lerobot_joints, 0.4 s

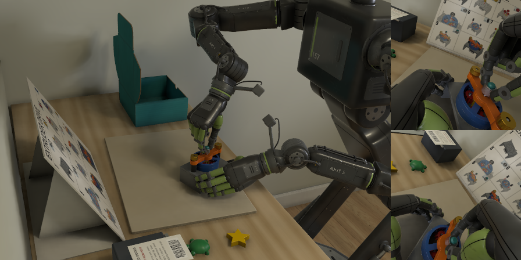R joints 81 24 -98 113 43 -67 70, 438 22 912, 0 0 -100, 87 49 0, 4, tips 14 34 124, 15 61 125, 7 45 62, -10 43 55, -22 42 51. L joints -13 11 -22 120 -4 -39 79, 423 50 849, 41 -74 -54, -88 -48 -1, 96, tips 16 15 121, 22 -112 121, 5 -111 124, -12 -103 123, -28 -104 103. Torso joints 443. Base. Camera 826 994 1529, -30 -83 -48, -95 32 5
{"right_j1.pos": 80.6, "right_j2.pos": 24.4, "right_j3.pos": -97.9, "right_j4.pos": 112.8, "right_j5.pos": 42.6, "right_j6.pos": -66.7, "right_j7.pos": 70.4, "right_grip.pos": 5, "right_thumb_x.pos": 14.5, "right_thumb_y.pos": 33.5, "right_thumb_z.pos": 124.4, "right_index_x.pos": 15.4, "right_index_y.pos": 60.7, "right_index_z.pos": 125.4, "right_middle_x.pos": 7.0, "right_middle_y.pos": 45.2, "right_middle_z.pos": 62.5, "right_ring_x.pos": -10.1, "right_ring_y.pos": 43.3, "right_ring_z.pos": 55.5, "right_little_x.pos": -22.1, "right_little_y.pos": 42.2, "right_little_z.pos": 50.9, "left_j1.pos": -13.4, "left_j2.pos": 11.3, "left_j3.pos": -22.4, "left_j4.pos": 120.0, "left_j5.pos": -4.0, "left_j6.pos": -38.8, "left_j7.pos": 78.6, "left_grip.pos": 100, "left_thumb_x.pos": 16.1, "left_thumb_y.pos": 15.2, "left_thumb_z.pos": 120.7, "left_index_x.pos": 22.0, "left_index_y.pos": -111.5, "left_index_z.pos": 120.6, "left_middle_x.pos": 5.0, "left_middle_y.pos": -110.8, "left_middle_z.pos": 124.3, "left_ring_x.pos": -11.9, "left_ring_y.pos": -102.7, "left_ring_z.pos": 122.5, "left_little_x.pos": -28.1, "left_little_y.pos": -103.5, "left_little_z.pos": 102.7, "t1.pos": 443.2, "forward.pos": 0.0, "left.pos": 0.0, "turn_left.pos": 0.0}

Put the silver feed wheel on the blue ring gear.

{"right_j1.pos": 80.6, "right_j2.pos": 24.3, "right_j3.pos": -97.9, "right_j4.pos": 112.8, "right_j5.pos": 42.7, "right_j6.pos": -66.7, "right_j7.pos": 70.4, "right_grip.pos": 8, "right_thumb_x.pos": 14.4, "right_thumb_y.pos": 30.4, "right_thumb_z.pos": 124.4, "right_index_x.pos": 15.4, "right_index_y.pos": 64.4, "right_index_z.pos": 125.5, "right_middle_x.pos": 6.9, "right_middle_y.pos": 44.6, "right_middle_z.pos": 62.7, "right_ring_x.pos": -10.4, "right_ring_y.pos": 42.7, "right_ring_z.pos": 55.6, "right_little_x.pos": -21.7, "right_little_y.pos": 42.2, "right_little_z.pos": 51.1, "left_j1.pos": -13.3, "left_j2.pos": 11.4, "left_j3.pos": -22.4, "left_j4.pos": 119.9, "left_j5.pos": -3.6, "left_j6.pos": -38.9, "left_j7.pos": 78.8, "left_grip.pos": 100, "left_thumb_x.pos": 14.8, "left_thumb_y.pos": 4.2, "left_thumb_z.pos": 122.8, "left_index_x.pos": 18.6, "left_index_y.pos": -97.3, "left_index_z.pos": 124.7, "left_middle_x.pos": 5.8, "left_middle_y.pos": -96.8, "left_middle_z.pos": 125.8, "left_ring_x.pos": -10.5, "left_ring_y.pos": -100.6, "left_ring_z.pos": 122.9, "left_little_x.pos": -28.1, "left_little_y.pos": -103.5, "left_little_z.pos": 102.7, "t1.pos": 443.2, "forward.pos": 0.0, "left.pos": 0.0, "turn_left.pos": 0.0}
